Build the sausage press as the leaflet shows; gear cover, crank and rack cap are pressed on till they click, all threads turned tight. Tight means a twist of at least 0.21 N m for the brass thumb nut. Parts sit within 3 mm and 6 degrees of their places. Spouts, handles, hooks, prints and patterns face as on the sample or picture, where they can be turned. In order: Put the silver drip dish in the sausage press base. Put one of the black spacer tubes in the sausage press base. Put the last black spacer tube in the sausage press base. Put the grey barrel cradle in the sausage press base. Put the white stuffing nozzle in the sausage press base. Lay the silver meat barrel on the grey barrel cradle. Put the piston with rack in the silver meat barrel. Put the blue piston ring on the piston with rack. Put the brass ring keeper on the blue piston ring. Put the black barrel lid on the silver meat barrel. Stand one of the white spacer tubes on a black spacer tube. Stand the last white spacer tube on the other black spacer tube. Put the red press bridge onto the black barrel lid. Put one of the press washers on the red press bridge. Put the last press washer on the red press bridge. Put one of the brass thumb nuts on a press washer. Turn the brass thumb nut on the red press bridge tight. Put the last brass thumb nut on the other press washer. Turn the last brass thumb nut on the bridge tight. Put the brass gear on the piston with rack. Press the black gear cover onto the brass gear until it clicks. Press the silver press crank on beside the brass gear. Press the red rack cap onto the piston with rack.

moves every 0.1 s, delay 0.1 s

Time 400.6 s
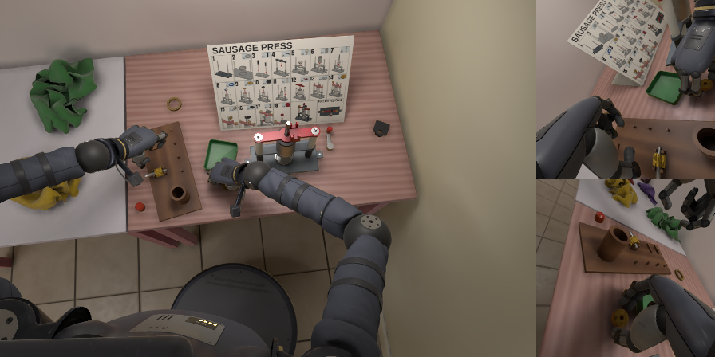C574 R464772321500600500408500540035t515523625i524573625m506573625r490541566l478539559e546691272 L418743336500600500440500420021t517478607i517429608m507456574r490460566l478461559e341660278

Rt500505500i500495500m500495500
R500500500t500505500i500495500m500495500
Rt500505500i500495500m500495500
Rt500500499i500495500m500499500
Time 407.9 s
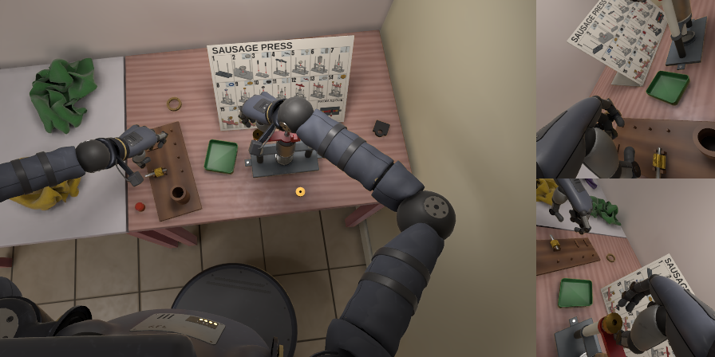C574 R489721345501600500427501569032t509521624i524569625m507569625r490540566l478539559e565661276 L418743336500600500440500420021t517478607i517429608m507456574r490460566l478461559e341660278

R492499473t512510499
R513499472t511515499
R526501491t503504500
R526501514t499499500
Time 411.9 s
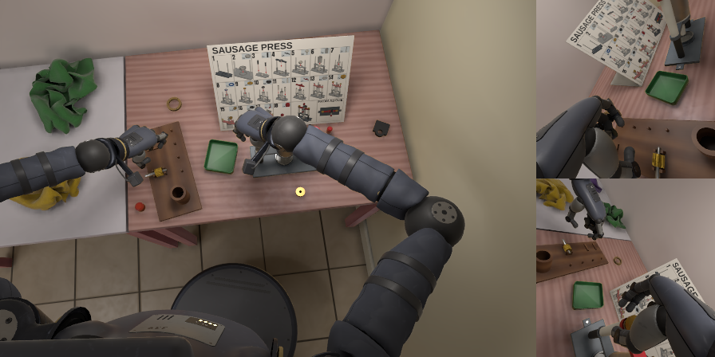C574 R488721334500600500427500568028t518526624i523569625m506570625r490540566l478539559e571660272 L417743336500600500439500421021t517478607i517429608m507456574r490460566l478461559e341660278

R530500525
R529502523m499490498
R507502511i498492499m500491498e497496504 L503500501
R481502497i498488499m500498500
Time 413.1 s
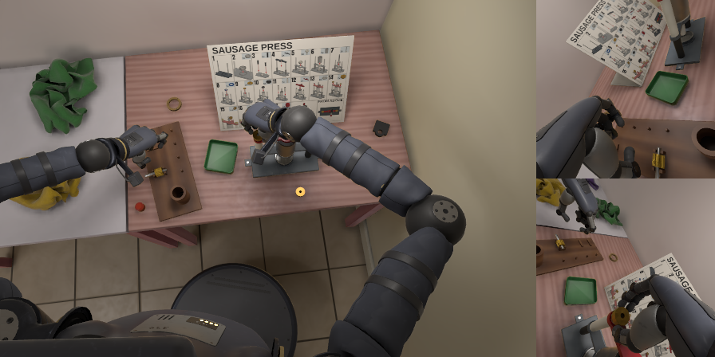C574 R490721343500600500427500568030t515523624i524567625m506569625r490540566l478539559e567659275 L418743336500600500439500421021t517478607i517429608m507456574r490460566l478461559e341660278

R488499490
R481500481t502504500 L500499500
R478500479t508505500
R492499472t512510500e510498493
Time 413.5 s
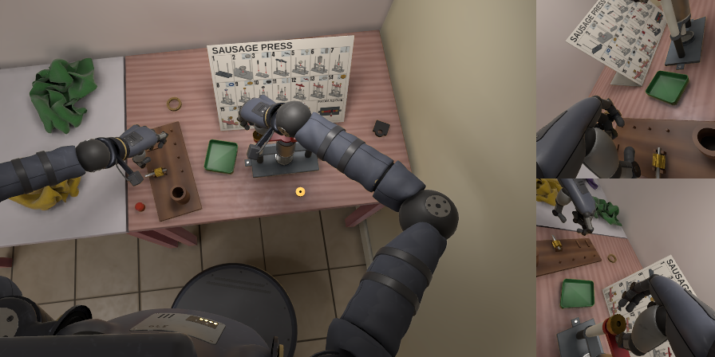C574 R487721343501600500427500569039t506515624i524569625m506569625r490540566l478539559e565660277 L418743336500600500439500421021t517478607i517429608m507456574r490460566l478461559e342660279

R513499472t511515499e524496482
R526500492t502504499e520495485
R526500514t499499500
R529501525t497497500 L502500500
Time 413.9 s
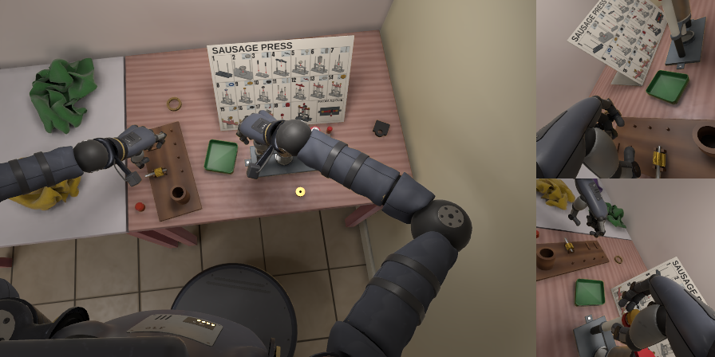C574 R489721335500600500427500568028t518528624i524569625m507572626r490540566l478539559e571658272 L417743336500600500439500421021t517478607i517429608m507456574r490460566l478461559e341660278

R529502525m498490498
R507502523i498492499m499491498 L502500501
R478501519i498490499m500498499
R469500504i499498500m500501500
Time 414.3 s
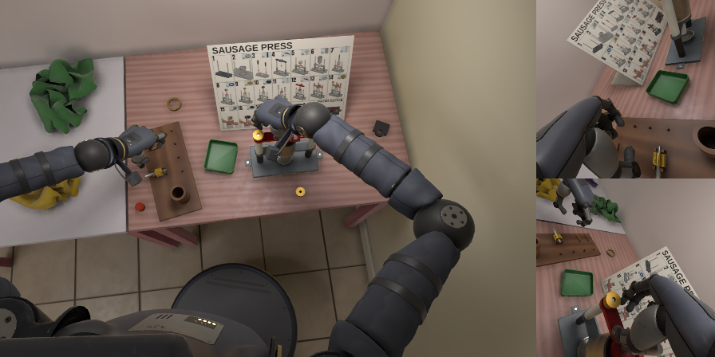C574 R497721345500600500427500568029t515525624i524571625m506568625r490540566l478539559e570658273 L418743336500600500439500421021t517478607i517429608m507456574r490460566l478461559e341660278

R475500488 L497501499
R478500482i500501500 L498500499
R478500479t508503501e497497503
R493499472t513510501 L499499499
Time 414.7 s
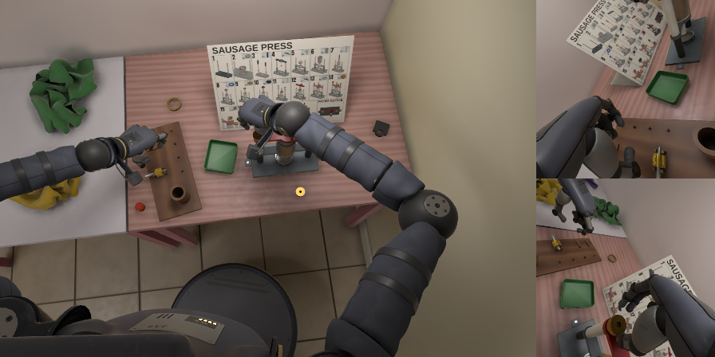C574 R486721343501600500427500569040t505514624i523569625m506569625r490540566l478539559e565659277 L418743336500600500439500421021t517478607i517429608m507456574r490460566l478461559e342660279

R514498472t511514499
R525500492t502504499
R526500515t499500500 L502500500
R530501526t497498500
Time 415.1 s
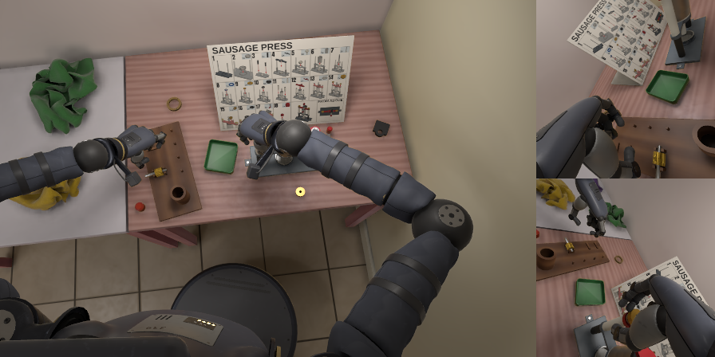C574 R489721335500600500426499568030t518527624i523569625m507574626r490540566l478539559e571658272 L417743336500600500439500421021t517478607i517429608m507456574r490460566l478461559e341660278

R529502525m499490498 L502500501
R507502523t499499500i498492499m500492498 L502500501
R478501519i499490499m500498500
R469499504i500497500m500501500
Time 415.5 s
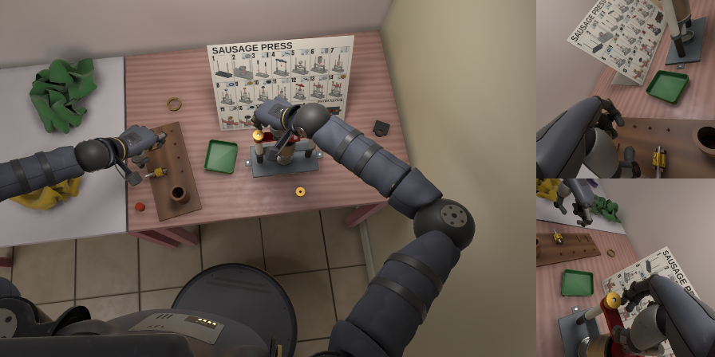C574 R497721345500600500427500568029t515525624i524570625m506568625r490540566l478539559e570658273 L418743336500600500439500421021t517478607i517429608m507456574r490460566l478461559e341660278

R476500488i501500500e493497506 L497500499
R479500482i500501500
R478499480t508504500
R494499473t512510500
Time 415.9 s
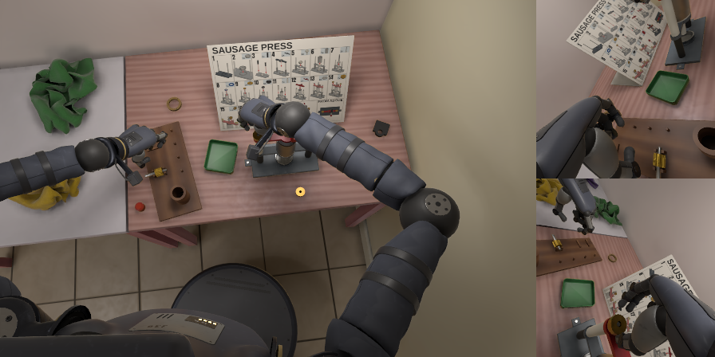C574 R486722342501600500427501569039t506514624i524568625m506569625r490540566l478539559e565658277 L418743336500600500439500421021t517478607i517429608m507456574r490460566l478461559e341660278

R514499473t509513499
R525501492t502504500
R526500515t498500500
R530500525
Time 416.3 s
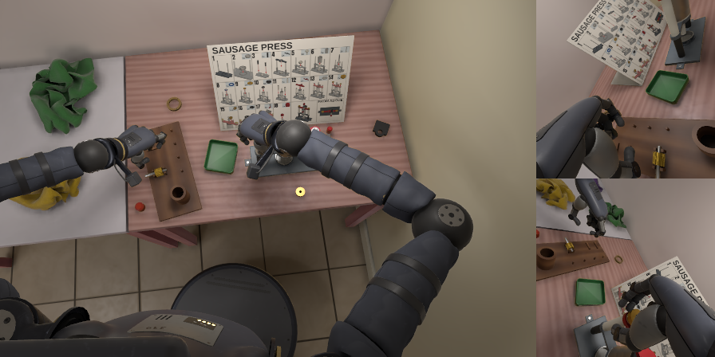C574 R489721335500600500427500568029t518527624i524568625m507572626r490540566l478539559e571658272 L417743336500600500439500421021t517478607i517429608m507456574r490460566l478461559e341660278

R529502525m498490498
R507502524t499499500i498492499m499491498e489498510 L502500501
R479501520i498489499m500498500e474500521 L503499500
R469499504i500497500m500501500e480499516
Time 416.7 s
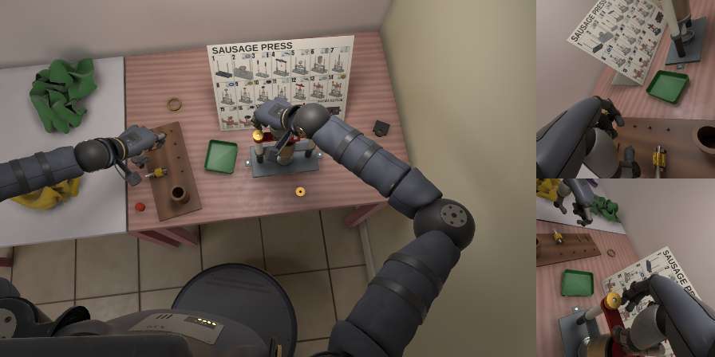C574 R495721346500600500427500568028t515525624i524569625m506567625r490540566l478539559e566657276 L418743336500600500439500421021t517478607i517429608m507456574r490460566l478461559e342660278

R475500487i500501500 L497501500
R479500482
R479500480t509503500i500501500
R494499473t514510500
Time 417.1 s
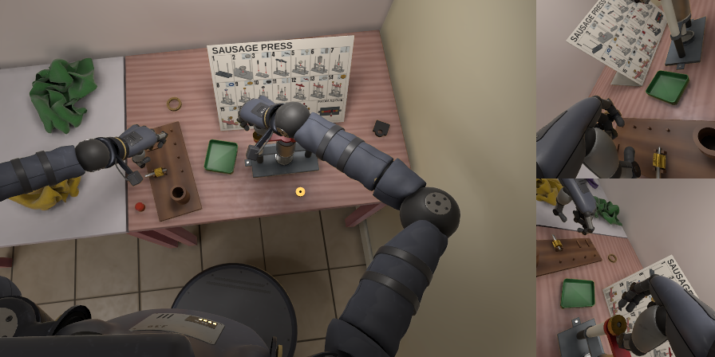C574 R487722344501600500427501569037t504516624i524569625m506569625r490540566l478539559e565657277 L418743336500600500439500421021t517478607i517429608m507456574r490460566l478461559e341660279

R514499472t511514499 L497500499
R525500492t502504500 L498500500
R526500515t498500500
R529501526
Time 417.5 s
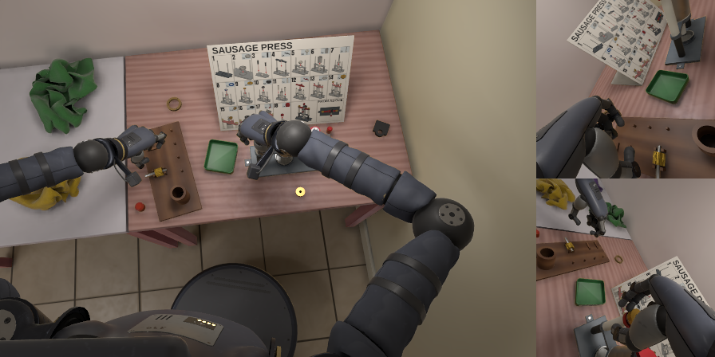C574 R489721335500600500426499568030t518527624i524569625m507575626r490540566l478539559e571657273 L417743336500600500439500421021t517478607i517429608m507456574r490460566l478461559e341660278

R529502523t498498500m498490498
R507502510i498492499m499491498e497497503 L503500501
R481501497500500500500i498488498m500498500e488497511
R476500493500492500500i499492498
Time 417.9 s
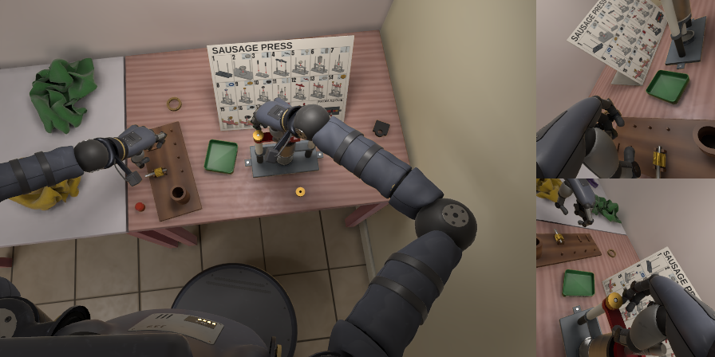C574 R496722343500600500427500568031t516525624i524573626m506568625r490540566l478539559e571656273 L418743336500600500439500421021t517478607i517429608m507456574r490460566l478461559e341660278

R485500494499484499500m501502500 L497500498
R495499499500481499500i500495499m500501500
R500500501500481500500 L500500500
R502500501500481501500i501502501
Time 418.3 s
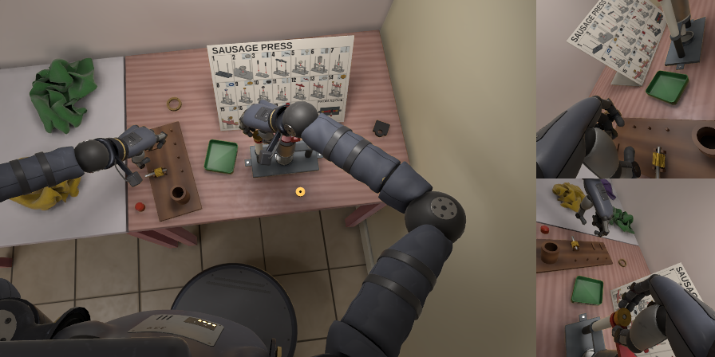C574 R490722341501600500414501551027t515524624i523565624m506569625r490540566l478539559e566658276 L417743336500600500439500421021t517478607i517429608m507456574r490460566l478461559e341660278

R501500500500481501500i500504501
R499499500500481500500i500504501
R499499500500482500500
R499500500500489500500i500501500
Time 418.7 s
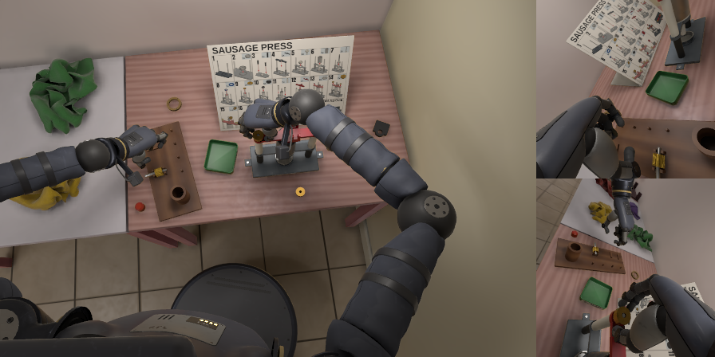C574 R490721341500600500403500526029t515524624i523569625m506569625r490540566l478539559e563661278 L418743336500600500439500421021t517478607i517429608m507456574r490460566l478461559e341660278

R501500500500496500500
hold
hold
Rt500504500i500496500m500496500
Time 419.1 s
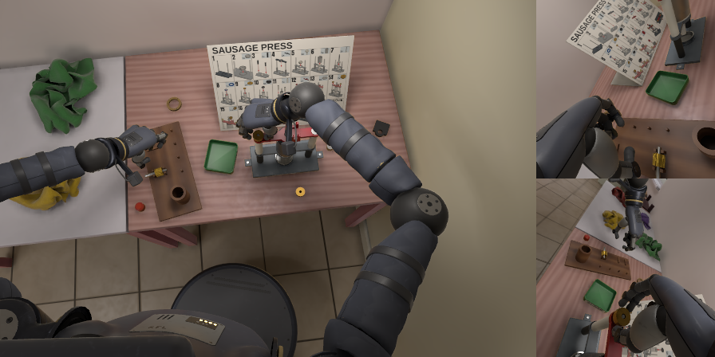C574 R490721341500600500402500519030t515524624i523569625m506569625r490540566l478539559e562661278 L418743336500600500439500421021t517478607i517429608m507456574r490460566l478461559e341660278

hold
Rt500504500i500495500m500496500
Rt500499500i500495500m500496500
Ri501500500m500495500
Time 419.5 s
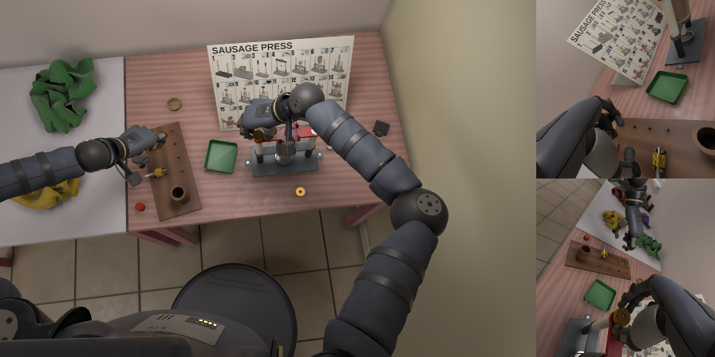C574 R490721341500600500402500519023t515526624i524565626m506565625r490540566l478539559e562661278 L418743336500600500439500421021t517478607i517429608m507456574r490460566l478461559e341660278

Rt500507498i500497499m500498499
Rt502522493i498491497m500493496r500500498l501500498
Rt502527491i498488496m500489494r500500497
Ri498488496l501500497
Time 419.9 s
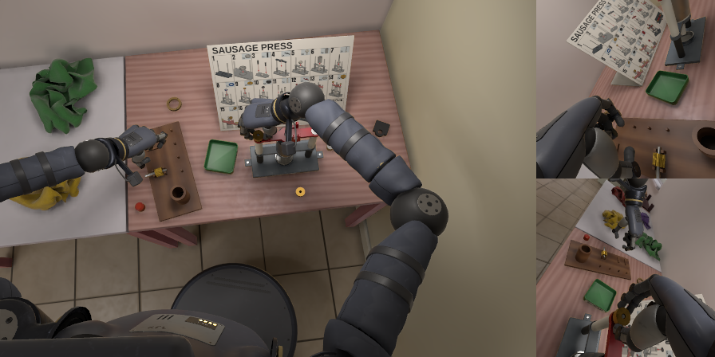C574 R490722341500600500402500519020t515529623i524564625m506563625r490540564l479539558e562661278 L418743336500600500439500421021t517478607i517429608m507456574r490460566l478461559e341660278

Rt503523492i498487496r500500497
R499500499500501500500r500500497l501500498
R499500499500507500500l500500498
R500500499500513500500t503524492r500500497l500500498e507494497
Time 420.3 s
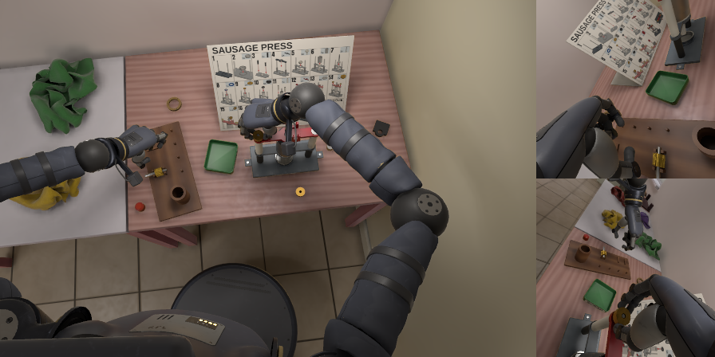C574 R490722341500600500402500521020t515529624i523564625m507563624r490540561l479539556e562661278 L418743336500600500439500421021t517478607i517429608m507456574r490460566l478461559e341660278

R500500499500515500500t504526491m499488495l500500498
R500500500500516500500t505524492m499489496r500501497l500501498
R500500500500517500500t506527490i498487495m499487495l500501498
R500500500500517500500t507530488i498485495m499486494l500501498
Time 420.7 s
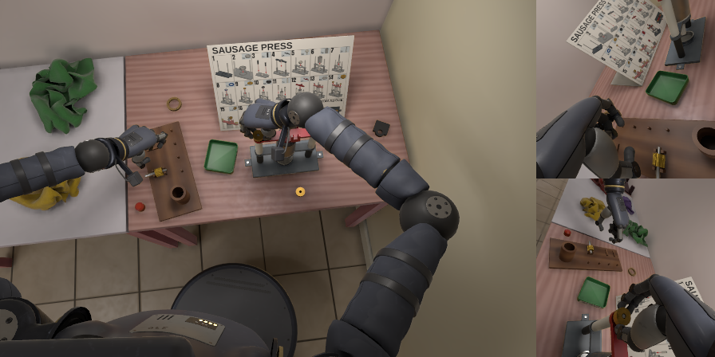C574 R490722341500600500409500542019t512529624i524563625m506563624r490541558l479540553e565659276 L418743336500600500439500421021t517478607i517429608m507456574r490460566l478461559e341660278

R500500500500516500500t508534486i497483494m499485493r499501499e505489499
R499500500500516500500l500501499
R499500500500517500500t509533486r500501499
R499500500500517500500r500501499
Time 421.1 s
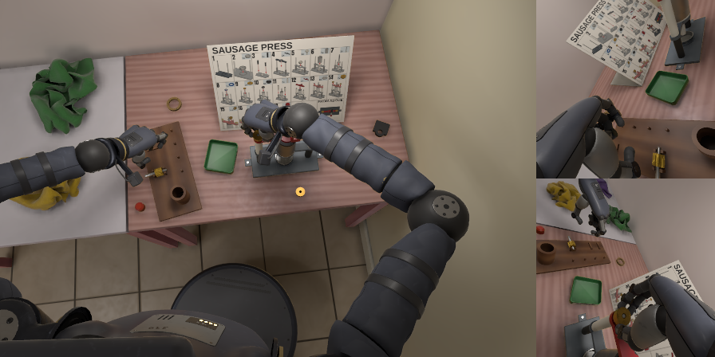C574 R490722341500600500422500562018t512529624i523563625m505562624r490542557l478541551e567655276 L418743336500600500439500421021t517478607i517429608m507456574r490460566l478461559e341660278

R500500500500516500500
R500500500500516499500
R500500500500517499500t511533486r500501499
R499500500500517500500
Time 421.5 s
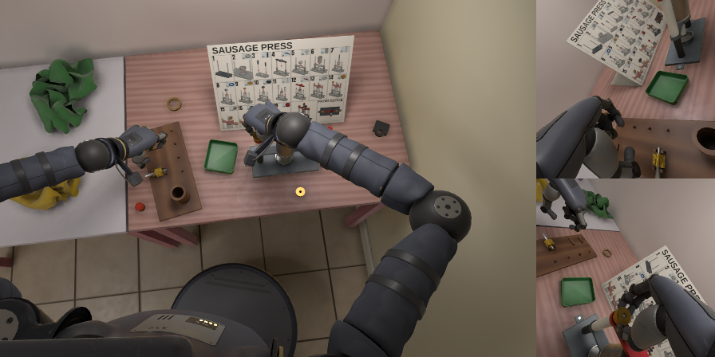C574 R490722341501600500441501581018t511530623i523563625m505562624r490543556l478542551e568655276 L418743336500600500439500421021t517478607i517429608m507456574r490460566l478461559e341660278

R499500500500517500500
R499500501500517500500
R500500501500517500500
R500500501501516500500
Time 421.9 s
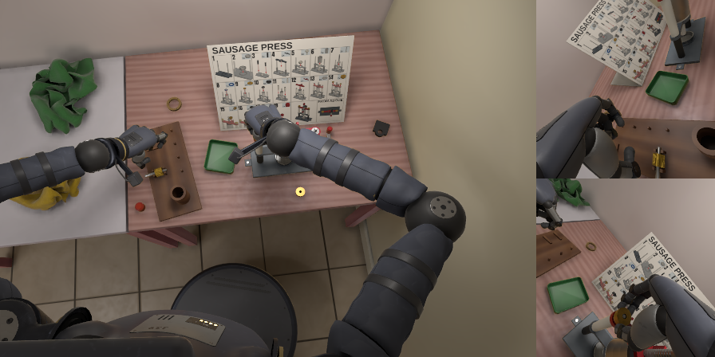C574 R490722341500600500462500592018t513529624i523563625m505562624r490543556l478542551e567658276 L418743336500600500439500421021t517478607i517429608m507456574r490460566l478461559e341660278

R500500501500511500500
hold
R501500501500501500500t511534485
hold
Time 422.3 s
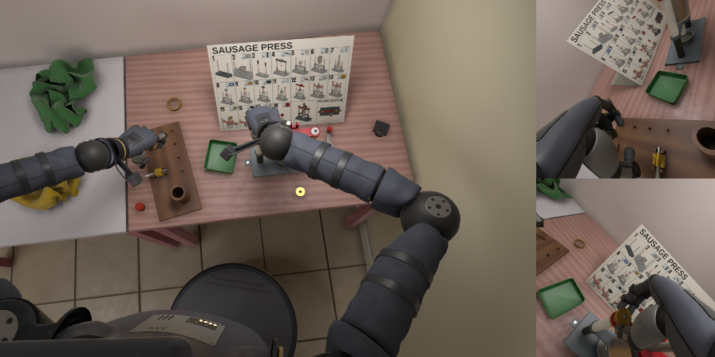C574 R490722341500600500470500595018t512529624i523562625m505563624r490543556l478542551e566659276 L418743336500600500439500421021t517478607i517429608m507456574r490460566l478461559e341660278

hold
Rt509526490i498488495m501489495
Rt503509498i499496499m500496499
Rt500499500i500501500m500501500
Rt500498500i500502500m499502500
Rt500497500i500503500m500503500
Rt500497500i500504500m500504500
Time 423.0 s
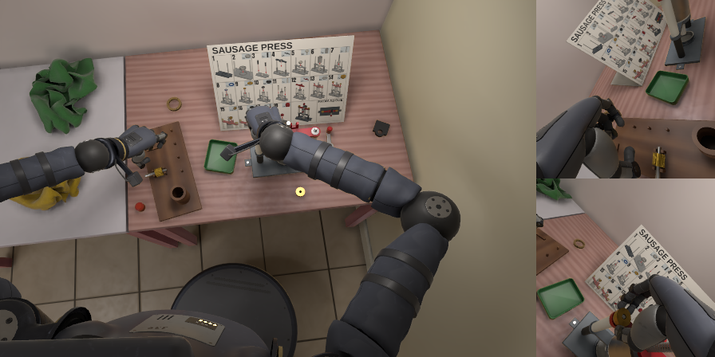C574 R490721341500600500470500596022t512527624i524564625m505564625r490543556l478542551e566659276 L418743336500600500439500421021t517478607i517429608m507456574r490460566l478461559e341660278

Rt502490500i500511500m500510500r500498504l500500503
Rt502492500i500509500m501509500l500499503
Rt502495500r500498507l501498506
Rr500500504
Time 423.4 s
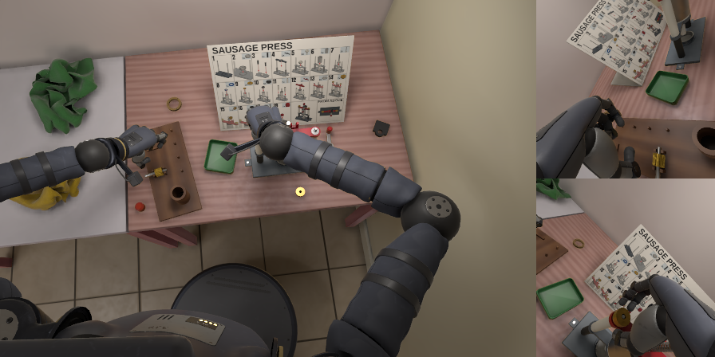C574 R490722341500600500471500596041t514518624i524574625m505574625r490541559l478541554e566659276 L418743336500600500439500421021t517478607i517429608m507456574r490460566l478461559e341660278

Rr500500502l500500503
Rr500500502l500500502
Rl500500502
Rr500500502l501499502
Rr500500502
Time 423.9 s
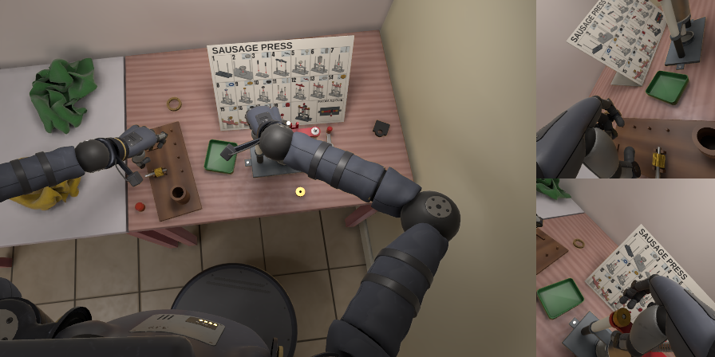C574 R490722341500600500471500596042t514518624i524575625m506575625r490541564l478540559e566659276 L418743336500600500439500421021t517478607i517429608m507456574r490460566l478461559e341660278

R500498500
R500496500r500499501
R500494500e499494502
R500492500
R500491500
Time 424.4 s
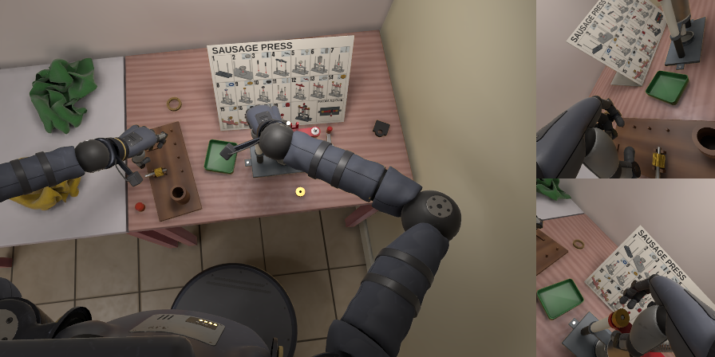C574 R490720341500600500471500596042t514518624i524575625m506575625r490540566l479539560e566658276 L418743336500600500439500421021t517478607i517429608m507456574r490460566l478461559e341660278

R500492499
hold
R500498500
hold
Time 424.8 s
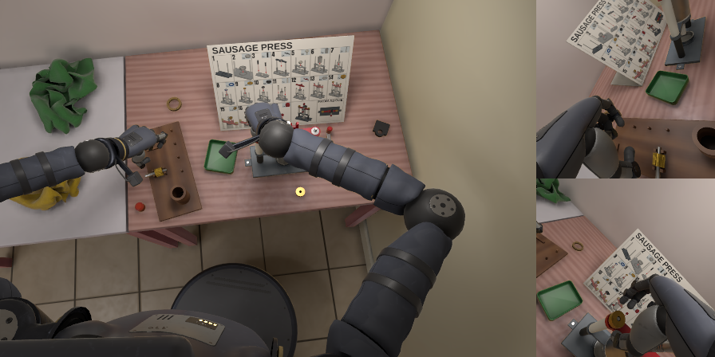C574 R490717341500600500471500596042t514518624i524575625m506575625r490540566l479539560e566656277 L418743336500600500439500421021t517478607i517429608m507456574r490460566l478461559e341660278

hold
R500502500500493500500t501504500i500497500m501497500
R500504500500486500500t501505500i500496500m501496500
R501505500500483500500i500496500
R501506499500482500500t500504500i500496500m500496500
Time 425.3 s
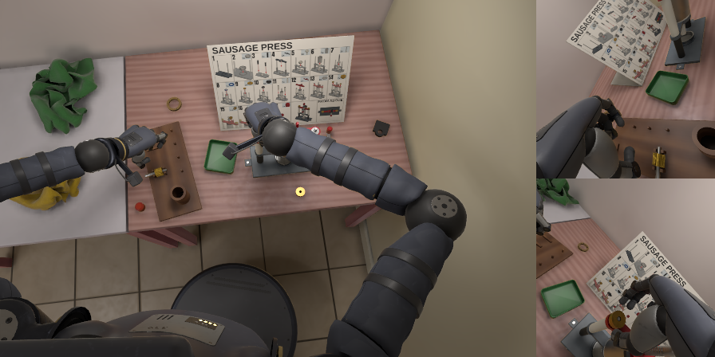C574 R490718341500600500458500591036t515521624i524572625m507572625r490540566l479539560e567655276 L418743336500600500439500421021t517478607i517429608m507456574r490460566l478461559e341660278

R500506499499482500500i500499500m500499500
R500505500500482500500t501514497i499494499m499494498r500501498l500500498
R500505500500482500500t500504500i500498500m500498500r500501500l500500499e500495501
R501505500500484500500t501514496i499492498m500493498r500500498l500501498
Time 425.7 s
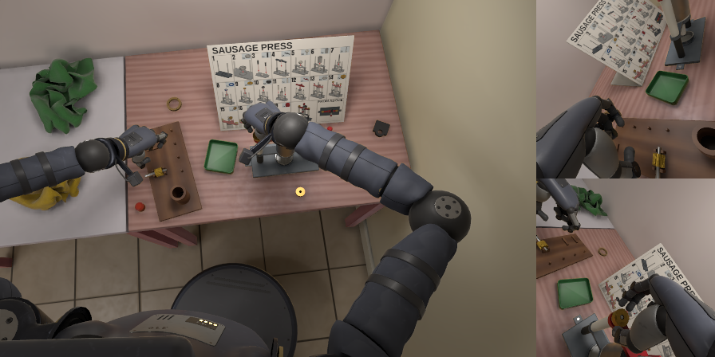C574 R490720341500600500438500579028t515526624i524569625m506569624r490540565l479539559e568655275 L418743336500600500439500421021t517478607i517429608m507456574r490460566l478461559e341660278

R500502501500490500500t502523492i499489497m500490497r500500497l501500497
Rt499496501i500503501m500503501r500500501l500500501
Rt499494501m500505502
R499501503t499493501i500505501m500505502r500500502l500500502
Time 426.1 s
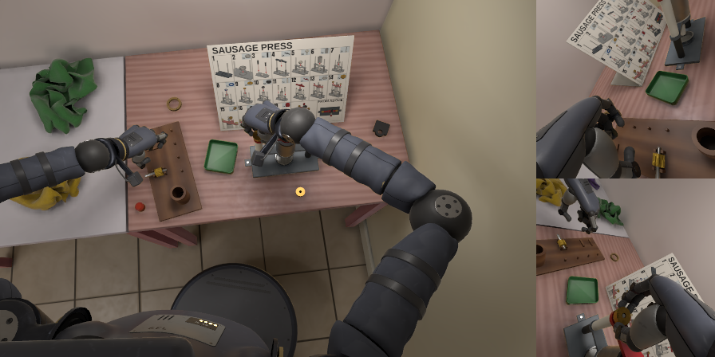C574 R490721341500600500427501568021t516529623i524566625m506565624r490540563l479539557e568654276 L418743336500600500439500421021t517478607i517429608m507456574r490460566l478461559e341660278

R499501514t499496501i500502500r500500501l500500501
R498500523t500499500m500500501
R494499510t500502500i500499500m500499500
R489500490t501505499
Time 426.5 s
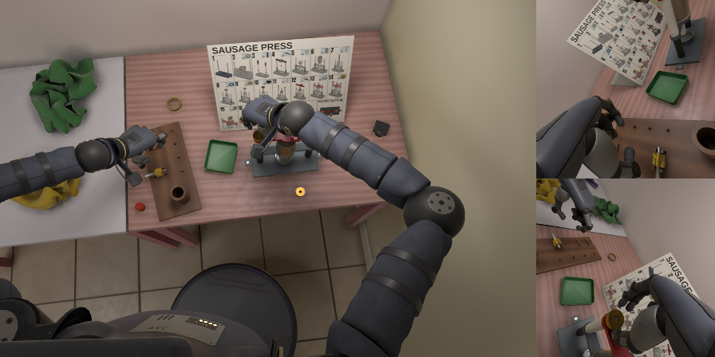C574 R490721347500600500427501569034t514521625i523570625m506570626r490540566l478539559e564655278 L418743336500600500439500421021t517478607i517429608m507456574r490460566l478461559e341660278

R482500481t503505500
R478499478t508505500e496498503
R492499470t515506501e510497493
R510498466500500501500t519512501e524497482
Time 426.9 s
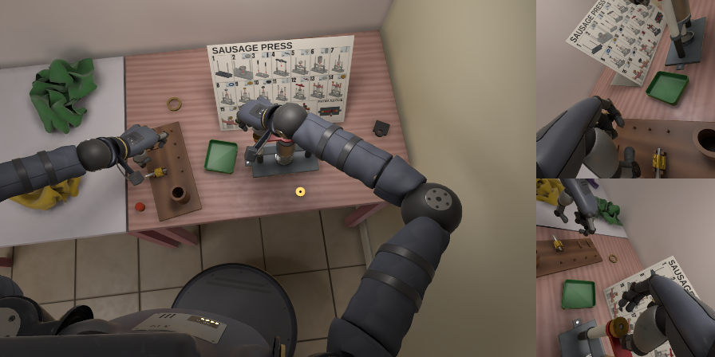C574 R486722343501600500427501569037t500517623i523569625m506569626r490540566l478539559e564654278 L418743337500600500439500421021t517478607i517429608m507456574r490460566l478461559e341660278

R524499489t509508500e521497484
R525500514t500500499e507497495
R529501526t497497500m499497499
R530502525m498490497
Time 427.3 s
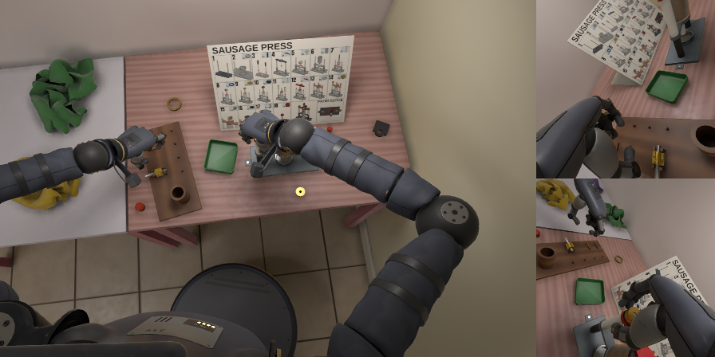C574 R490721336500600500426500568031t518528624i523569625m509577627r490540566l478539559e570653274 L417743335500600500439500420021t517478607i517429608m507456574r490460566l478461559e341660278

R509503511i498494499m499490497 L503500501
R481502495500500500500i498490498m500498499
R475500492500492500500i500494499m500501501
R484500494499484499500m500502501 L497500499
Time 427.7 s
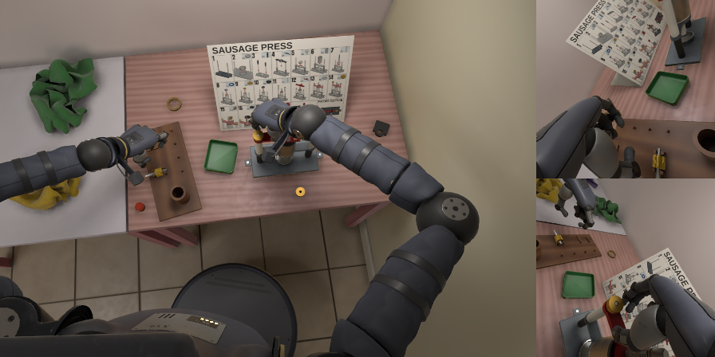C574 R494722343500600500427500569030t515525624i523571626m506567624r490540566l478539559e569653275 L419743336500600500439500421021t517478607i517429608m507456574r490460566l478461559e342660279

R495499499500481499500 L497500499
R500500500500481500500i500500501
R502501500500481501500i500502501e494507503
R501500500500481501500i500503500
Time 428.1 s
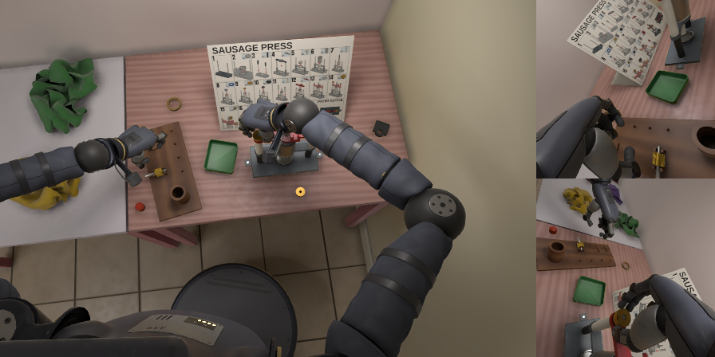C574 R490721341501600500412501548028t515525624i524566625m506569625r490540566l478539559e566655277 L417743336500600500439500421021t517478607i517429608m507456574r490460566l478461559e341660278

R499499500500481500500
R498500500500482500500
R499500500500489500500
R501500500500496500500
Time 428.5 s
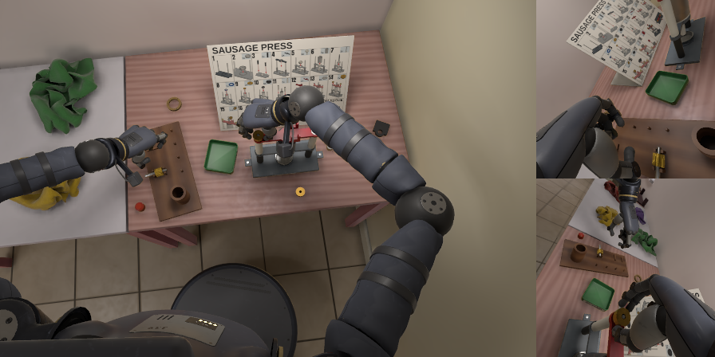C574 R490722341500600500402500521029t515525624i524569625m506569625r490540566l478539559e562659279 L417743336500600500439500421021t517478607i517429608m507456574r490460566l478461559e341660278

hold
hold
Rt500505500i500497500m500496500
Ri500496500m500495500
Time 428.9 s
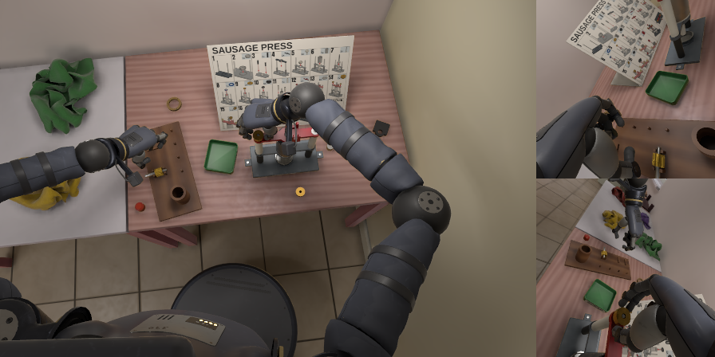C574 R490722341500600500402500519029t515525624i524569625m506569625r490540566l478539559e562659279 L418743336500600500439500421021t517478607i517429608m507456574r490460566l478461559e341660278

Rt500505500i500496500m500495500
Rt500500499i500496500m500495500
Ri500498500m500497500
Rt501514496i499495498m500494497r500500499l500500499
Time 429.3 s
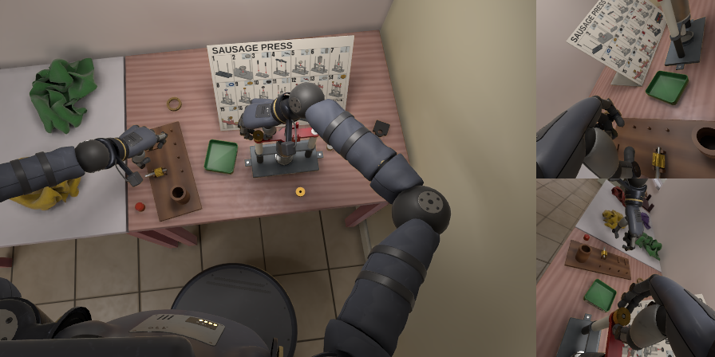C574 R490722341500600500402500519023t515526624i524565625m506564626r490540566l478539559e562659279 L418743336500600500439500421021t517478607i517429608m507456574r490460566l478461559e341660278

Rt503529490i498489496m499489494r500500497l501500497
Rt504538484i498484494m499484492
Rt504536485r500500497l501501497
Rr500500497l501501498
